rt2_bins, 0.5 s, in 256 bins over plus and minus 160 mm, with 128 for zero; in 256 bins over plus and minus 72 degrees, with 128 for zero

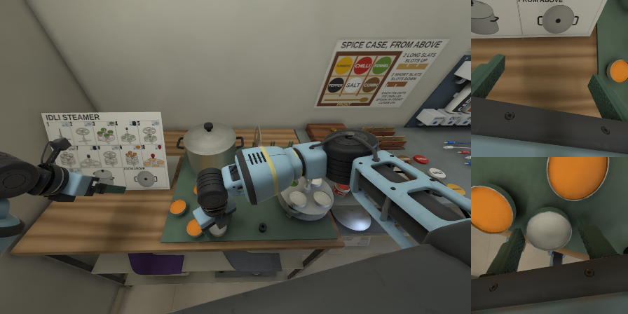R 396 -9 40, 0 0 -100, 40 -92 0, 70. L 530 304 163, 46 -22 -86, -43 -90 0, 110. Base. Head -12 45. Camera 164 -17 573, 69 -15 -71, -21 -98 0

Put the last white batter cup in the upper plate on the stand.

0 128 128 126 128 128 128 187 128 128 128 128 128 128 0 128 128 128 128 128
